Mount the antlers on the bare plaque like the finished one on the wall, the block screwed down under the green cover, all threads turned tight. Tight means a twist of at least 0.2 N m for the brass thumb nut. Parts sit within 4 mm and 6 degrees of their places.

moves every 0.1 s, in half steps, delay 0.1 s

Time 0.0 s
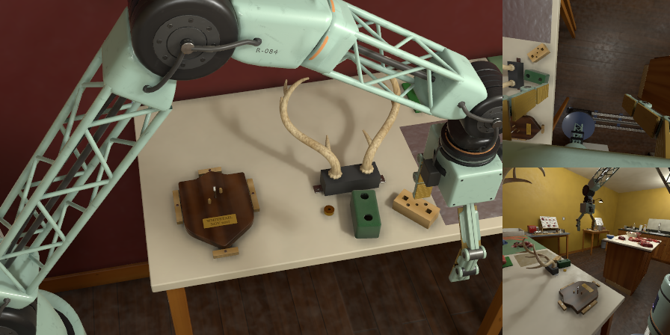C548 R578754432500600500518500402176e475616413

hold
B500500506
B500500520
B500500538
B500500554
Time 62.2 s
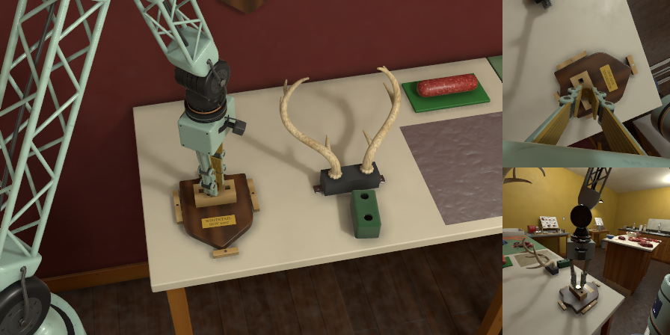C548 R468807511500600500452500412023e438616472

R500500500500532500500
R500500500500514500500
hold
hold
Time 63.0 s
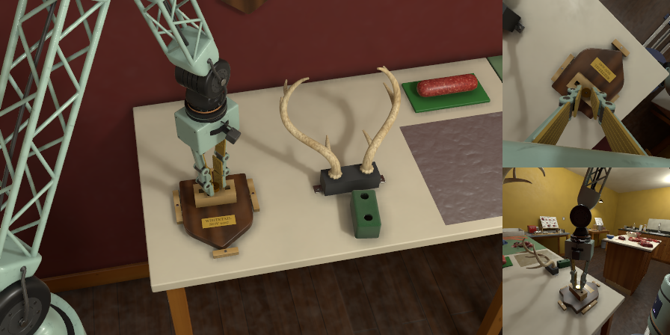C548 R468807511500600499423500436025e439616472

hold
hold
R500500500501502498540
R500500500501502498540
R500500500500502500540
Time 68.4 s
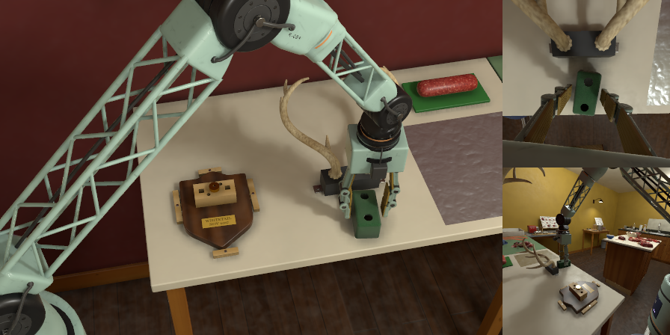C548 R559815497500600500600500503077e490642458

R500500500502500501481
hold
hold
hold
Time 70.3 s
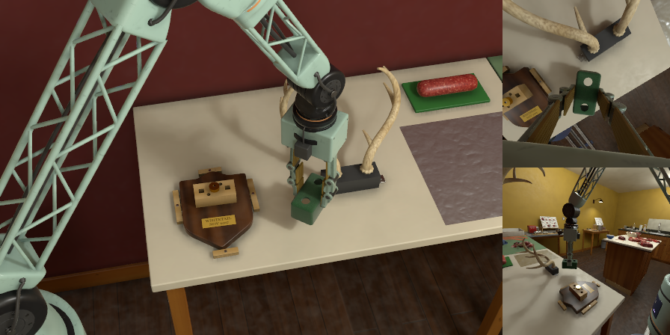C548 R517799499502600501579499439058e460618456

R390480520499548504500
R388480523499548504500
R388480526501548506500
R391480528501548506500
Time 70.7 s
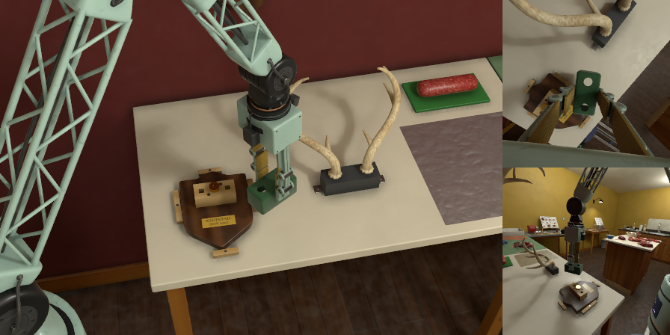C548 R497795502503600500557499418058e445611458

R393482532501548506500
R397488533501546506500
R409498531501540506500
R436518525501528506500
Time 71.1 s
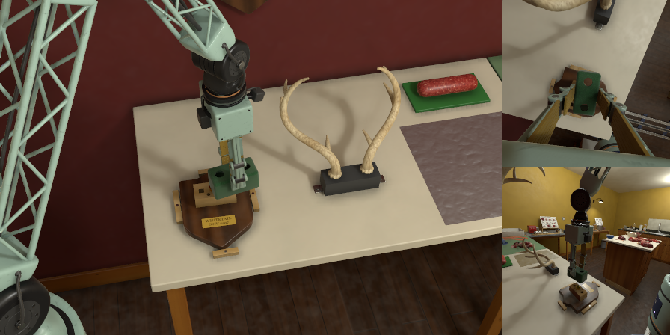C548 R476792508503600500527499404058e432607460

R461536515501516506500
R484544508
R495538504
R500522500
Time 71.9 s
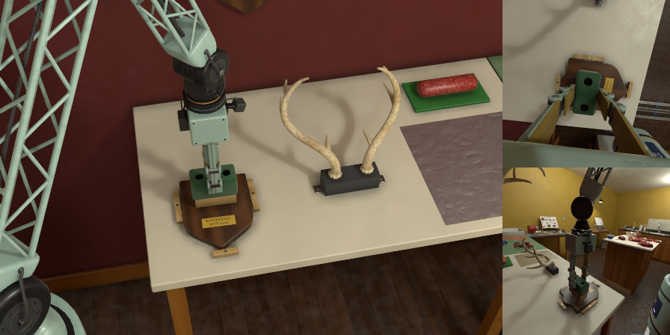C548 R468800511500600500516500401058e435611467

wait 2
R502504501500502500500
R502508501
R502512501
R500512500
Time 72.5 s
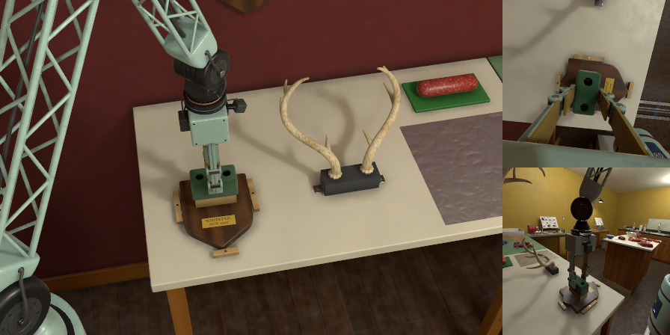C548 R469802511500600500516500401058e436612468

R500514500
R500516500
R500518500
R500520500
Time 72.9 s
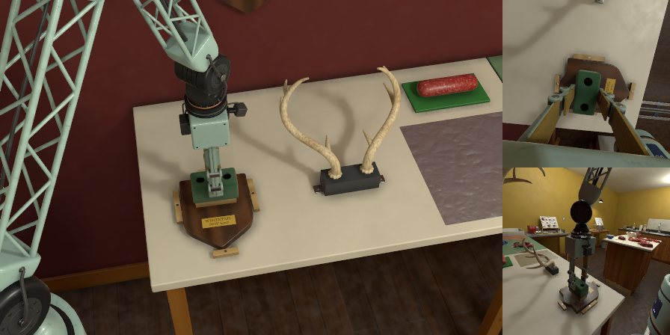C548 R469805511500600500516500401058e438614470

R500520500
R500518500
R500514500
R500512500
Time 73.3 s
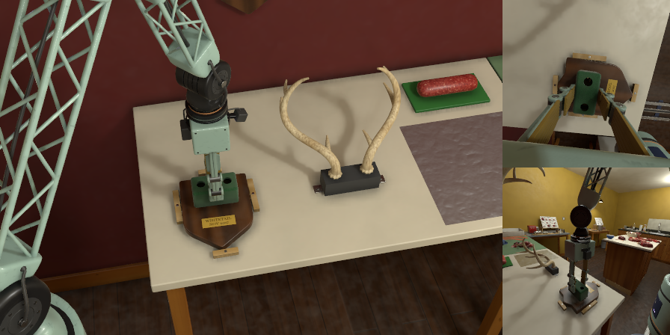C548 R469809511500600500516500401058e440616473

hold
hold
hold
R500502500500502500510
hold
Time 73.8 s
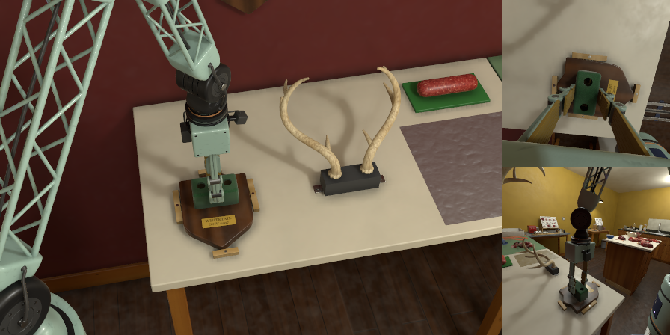C548 R469810511500600500515500401058e440617474

R500502500500500500500
hold
hold
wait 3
R500476500
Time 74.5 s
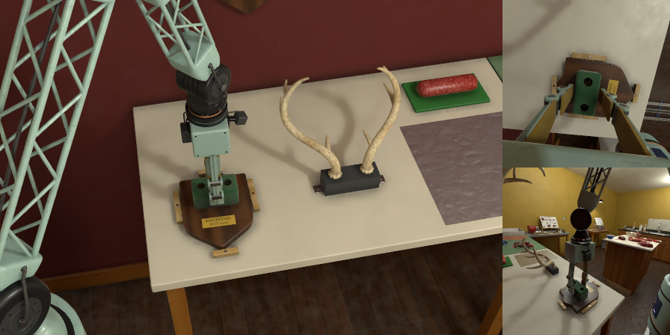C548 R469810511500600500515500401068e440617474

R500450500500496500500
R502428501503474500500
R504424501504452501500
R512422504506436499500
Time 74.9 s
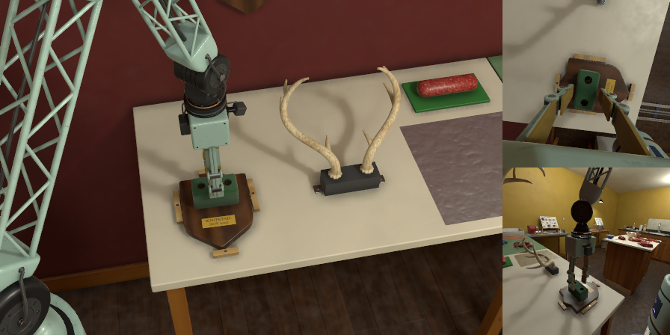C548 R469799512501600502527501404068e434610464

R520422507506430499500
R532430511506430499500
R545440514506432499500
R557456518507432498500
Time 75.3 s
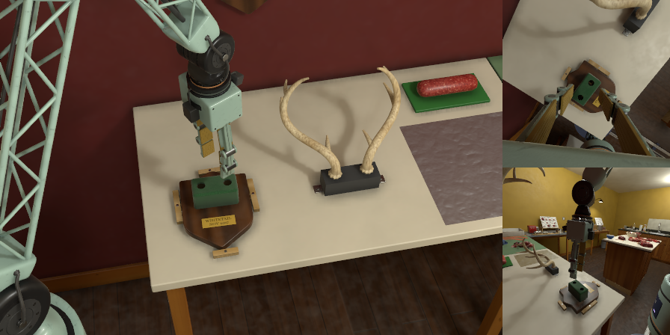C548 R474784513500600506569505427068e430604454

R567472521506432495500
R575488524508432493500
R576496525508434493500
R576502525509434492500
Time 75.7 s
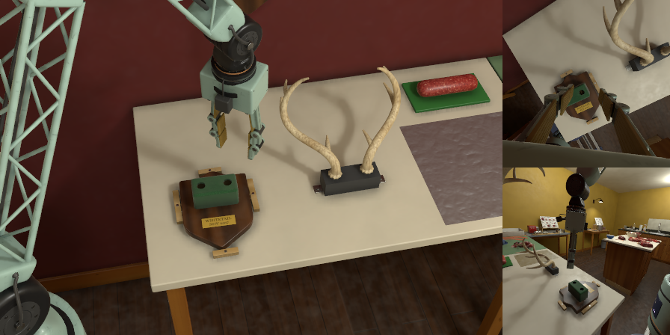C548 R487779517498599511595505469068e436606453

R576502522508434489500
R576502522510434487500
R578502523510432487500
R578504526510432487500
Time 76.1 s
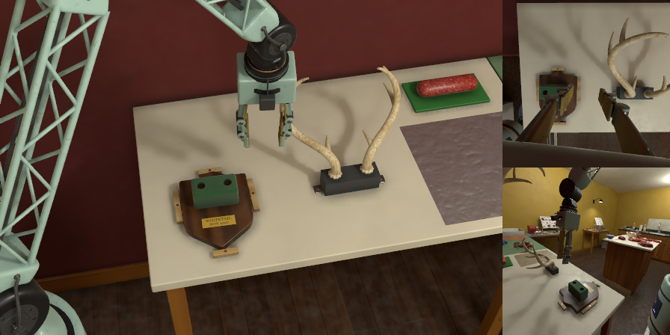C548 R503779522497599515599500517068e446611455

R578504526511432486500
R577510528512432484500
R575518527510432483500
R561532526509442484500
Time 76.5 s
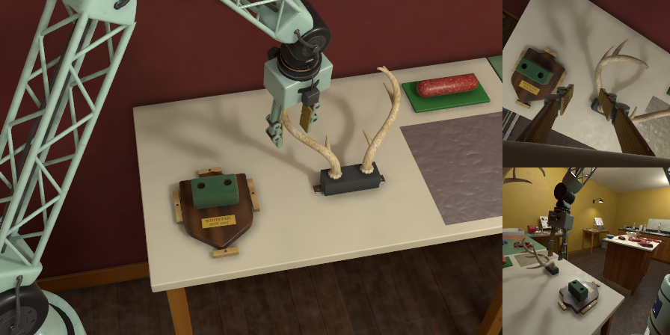C548 R519780528496598520578490562068e457617457

R541548526507458488500
R520554520506476492500
R507550518505490494500
R500540510
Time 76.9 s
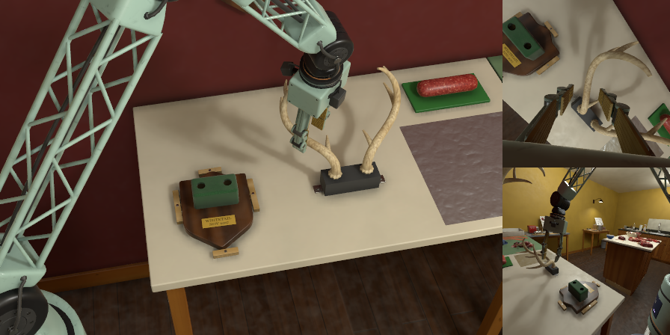C548 R526789533496597523557484580068e465624462

R496534509
R498526506
hold
hold
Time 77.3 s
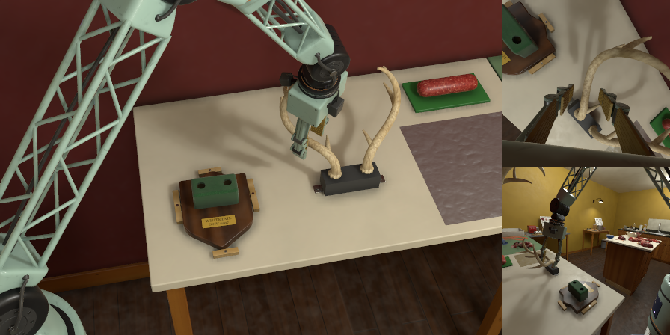C548 R526796534497597524557482580068e466626465

hold
hold
R500500500500500500460
R500500500500500500460
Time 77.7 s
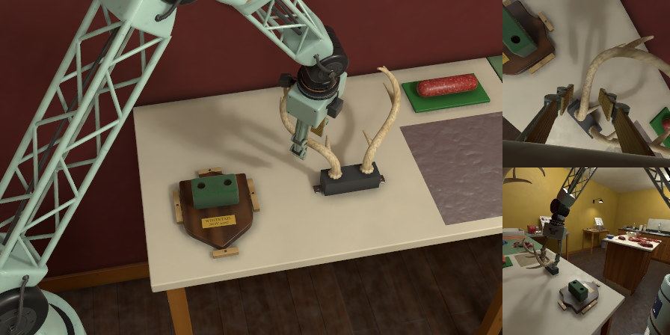C548 R526796534498597524557482580068e466626464

R500500500500500500460
R500500500499500502460
R500500500500500500460
R500502500500500500500
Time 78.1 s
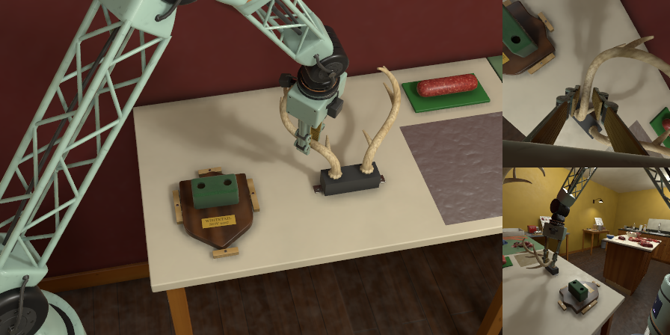C548 R526796534497597524557482580020e466626464

hold
hold
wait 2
R500500500
R500490500e500488500
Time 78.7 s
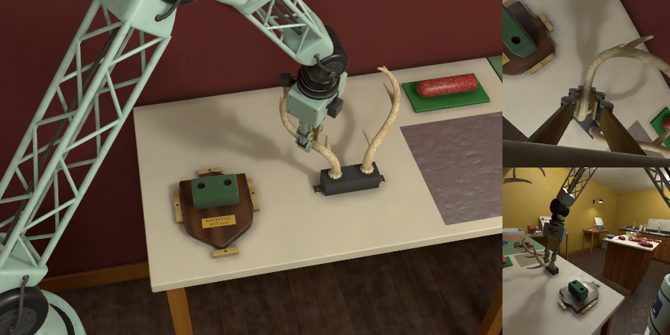C548 R526796534497597524557482580019e466626464

R500472500e500472500
R500452500e497456500
R499446502e496450499
R500452500e497452500
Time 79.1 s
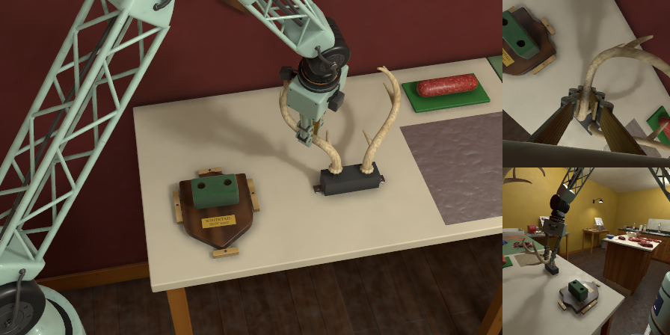C548 R526788534497597524557482580019e466619464

R500464500e502460501
R500480500
hold
R500500500
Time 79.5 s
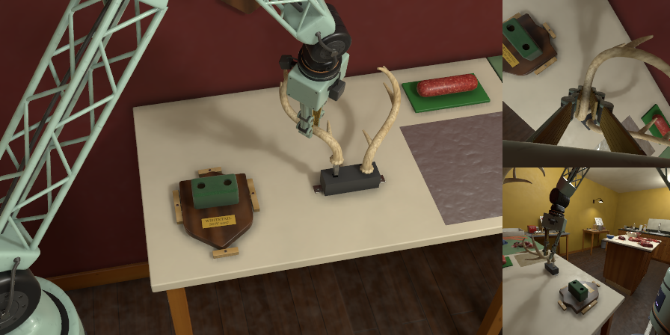C548 R526783534497597524557482580019e466614465

hold
hold
R478488496
R452476491
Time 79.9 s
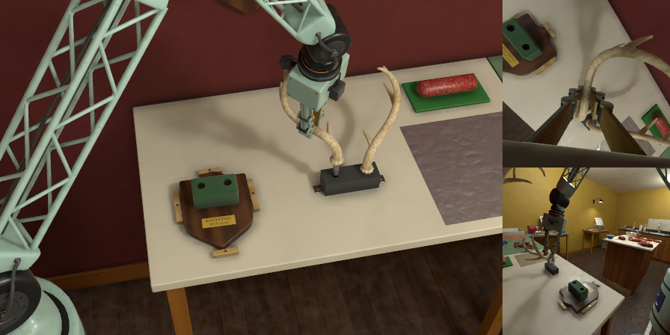C548 R525783534497597524557482580019e465613464

R418464486500502500500
R398460483
R380468482500500503500
R372474481499500504500
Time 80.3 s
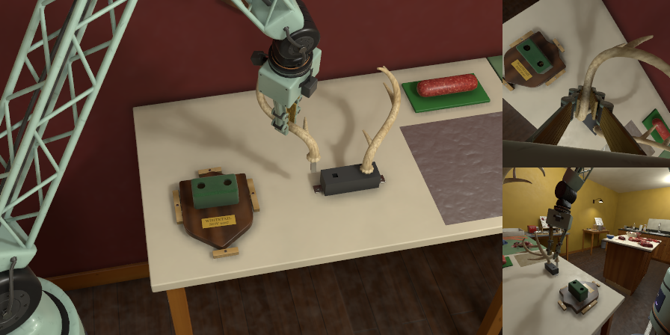C548 R505776531499597525558480579019e451602460

R369482481500500507500
R369486481
R369488481500500507500
R369490481
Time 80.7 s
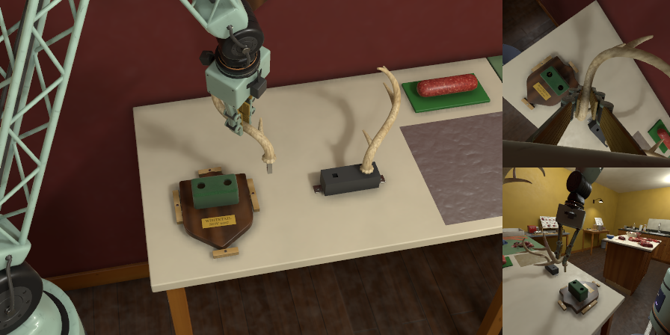C548 R479773526498597525559480578019e435594455

R372490481500500507500
R378494483
R395502486
R414510488
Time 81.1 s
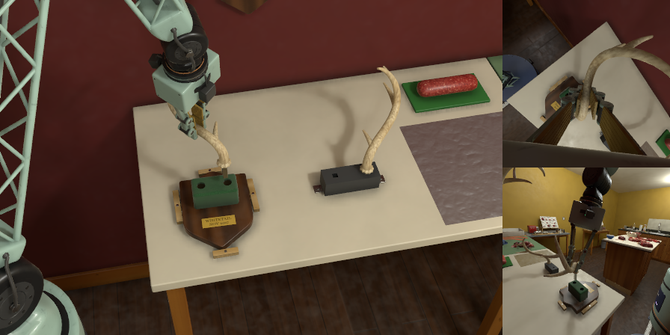C548 R454772523498597526560481578019e421588452

R440516493501500506500
R461516495501500506500
R482510497
hold
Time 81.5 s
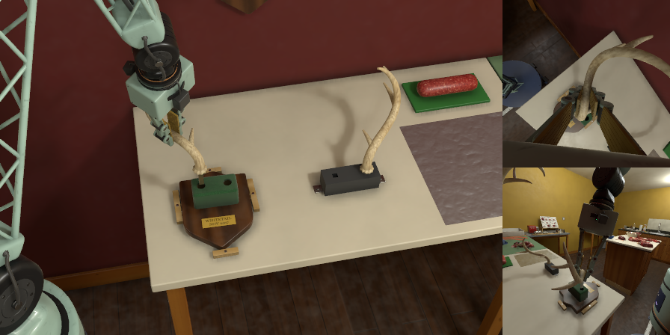C548 R445775521496597526560482578019e419588454

R500498500
hold
hold
hold
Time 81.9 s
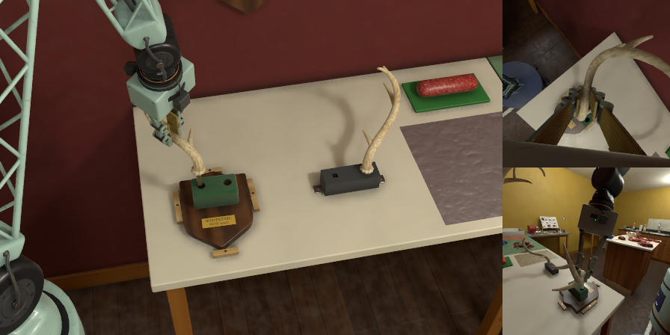C548 R445775521495597526560482578019e419589454

hold
R500500500
R502504501
R500508503
R500510503
R500510500
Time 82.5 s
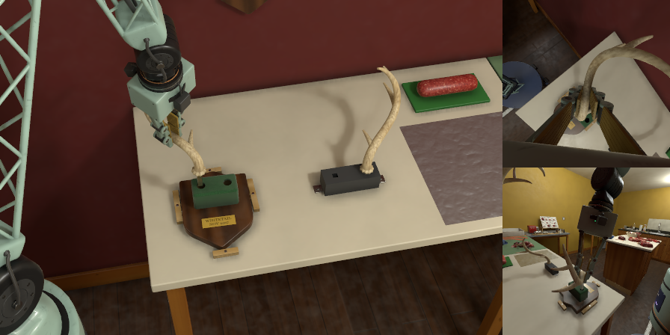C548 R445777522495597526560482578019e420589456

R500510500
R500512500
R500512500
R500510500
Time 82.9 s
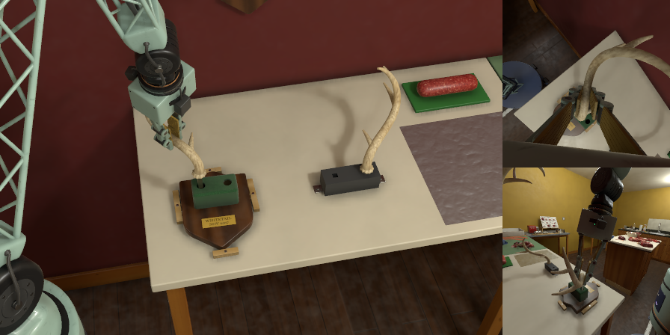C548 R445779522495597526560482578019e422591458

R498510499
R501510498
R501512498
R500512500
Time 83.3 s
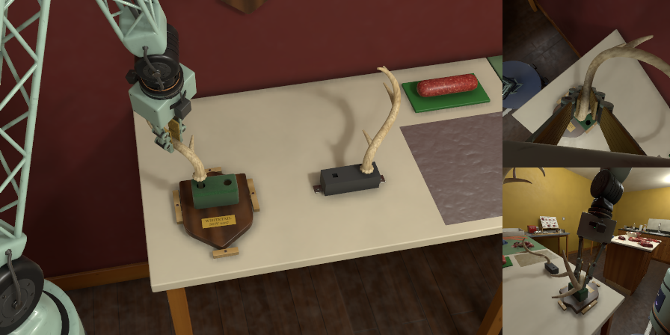C548 R445782521495597526560482578019e423592460

R500512500
R498510499
R500508500
R500510500
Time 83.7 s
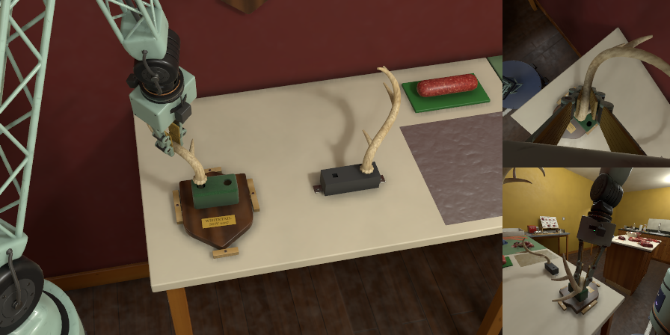C548 R445784521495597526560482578019e424593462

R500510500
R500510500
R499510502
R500512503
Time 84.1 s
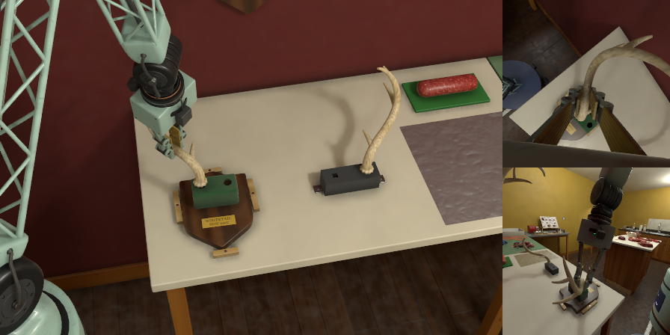C548 R445787521495597526560482578019e426595464

R502510501
R500506500
R500502500
hold
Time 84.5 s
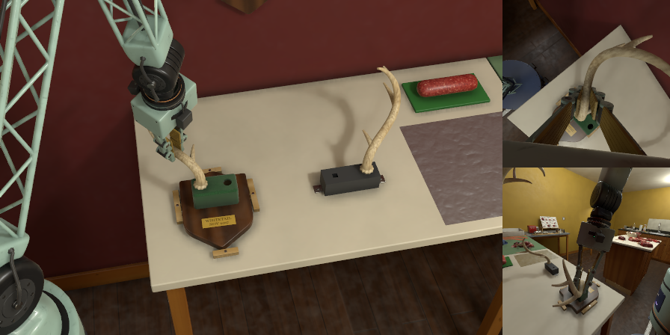C548 R445788521495597526560482578019e427596466

hold
R500500500500500500523
hold
hold
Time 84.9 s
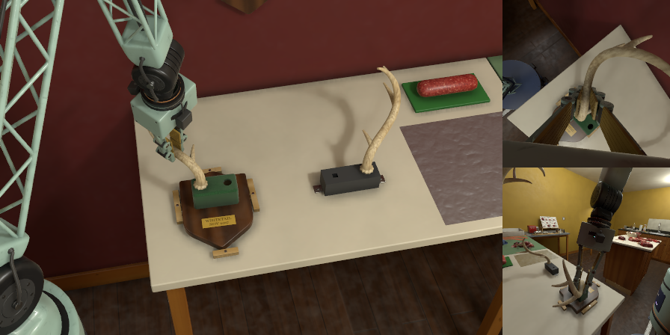C548 R445789521495597525560482578030e427596466

hold
hold
hold
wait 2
R501478496
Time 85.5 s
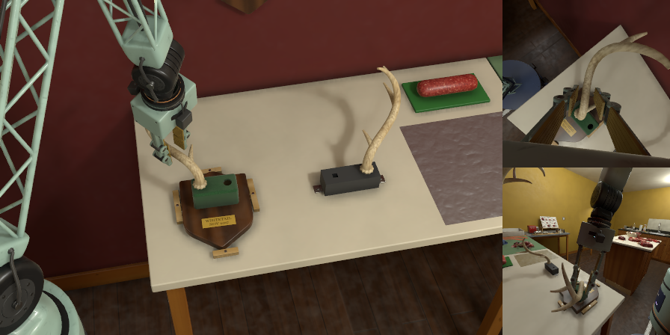C548 R445788521495597526560482578043e427596466

R504458491
R511444486502506501500
R523452490500512503500
R551466499501520506500
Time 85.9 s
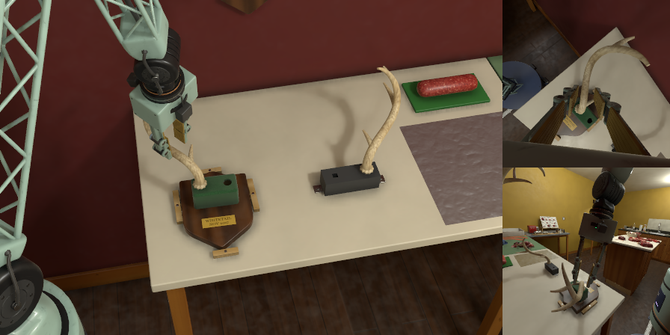C548 R447779519496596527564482575043e423590456

R581480506502526507500
R609496515503534510500
R623502520501538508500
R629506522501542508500
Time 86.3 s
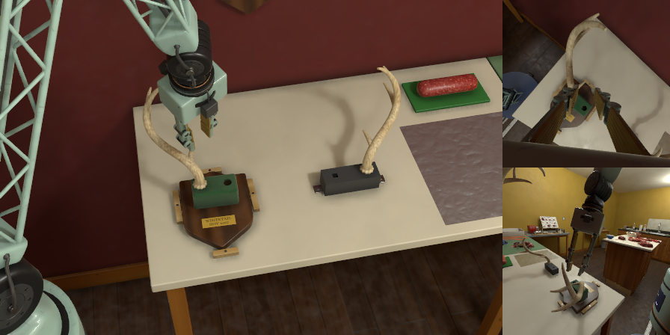C548 R467776522495596529580486559043e433593454

R629508522501542508500
R629506522501542508500
R630506523501542506500
R630506523501542506500
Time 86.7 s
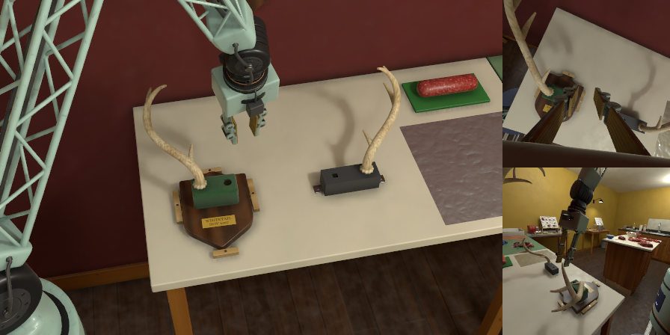C548 R494778526496595529594494533043e448600456

R629506525500542507500
R629508525498542509500
R629508525498542509500
R628508524500542507500
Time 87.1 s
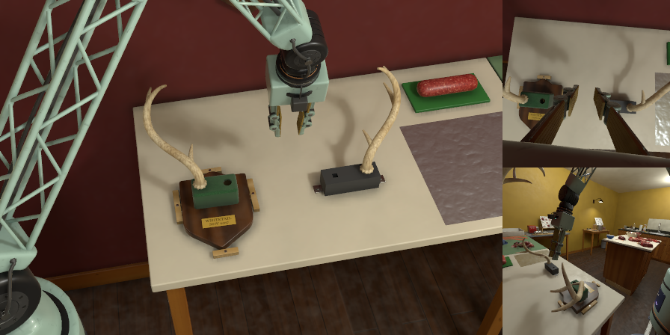C548 R520779531496596528600503505043e462609459

R628508524500542507500
R628508524497542508500
R629508525496540509500
R626508525496540509500
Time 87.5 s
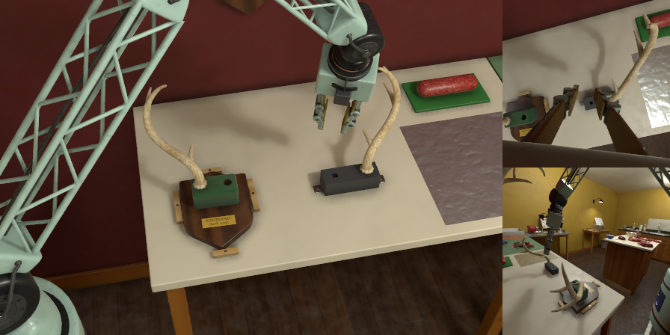C548 R547780535495596526596512476043e477621463

R622510524496538509500
R609516525497534508500
R592524522498530506500
R562534521500522503500
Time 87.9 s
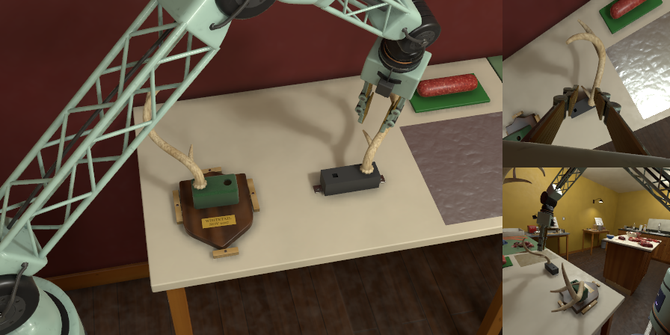C548 R569783539492597522586518452043e492637467

R534542521501512498500
R512546517
R501544516
R496538512
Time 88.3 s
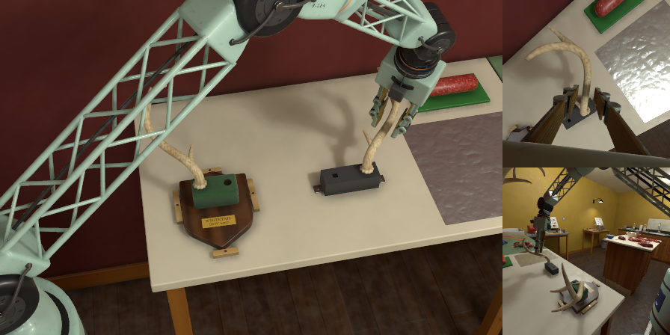C548 R574792542493597523583519448043e496645470

R497532510
R498518506
hold
R497498500500500500500
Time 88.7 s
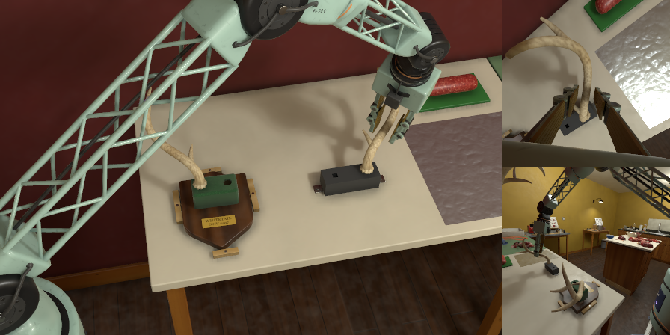C548 R574796543494597523584518448043e497647471

hold
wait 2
R502500501500500500460
R502500501500500500460
R500502500500500500460
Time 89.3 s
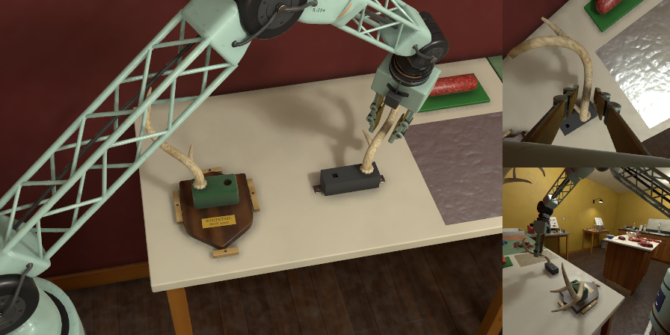C548 R573796543493597523584518448042e497647471

R500500500500500500462
R500500500
hold
hold
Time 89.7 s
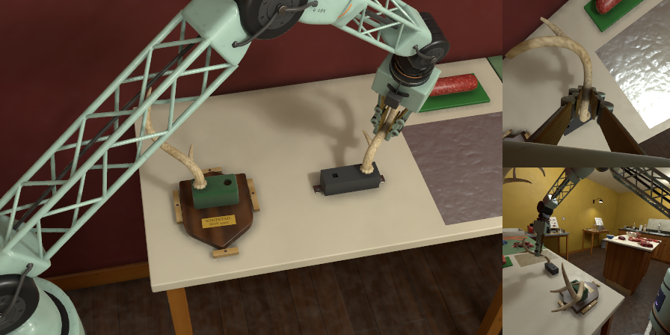C548 R573796543493597523584518448019e497647471

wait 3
R500480500
R500458500
R500438500
R497440500
